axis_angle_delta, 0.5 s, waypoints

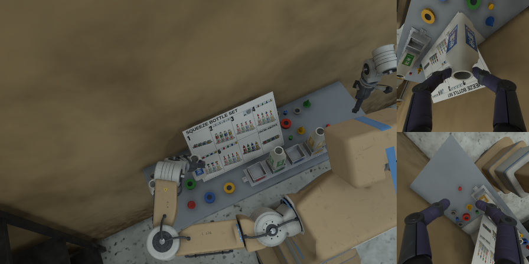R 333 -297 1061, 0 0 -100, -71 71 0, 45, tips 0 -31 146, 0 30 147. L 397 384 1066, 36 -34 -87, 70 71 1, 30, tips 0 23 145, 0 -24 146. Base. Camera -113 416 2286, 45 -7 -89, -40 -91 -13

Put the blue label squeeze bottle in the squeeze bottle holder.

right position: 0.0 0.0 0.0; gripper: 4.6; thumb: 0.0 0.0 0.0; index: 0.0 0.1 0.0
left position: -0.2 -19.7 1.4; rotation: -0.72 0.56 -0.41 0.8; gripper: 1.5; thumb: 0.0 -2.2 -0.9; index: 0.0 3.2 -1.3
base: 0.0 0.0 0.0
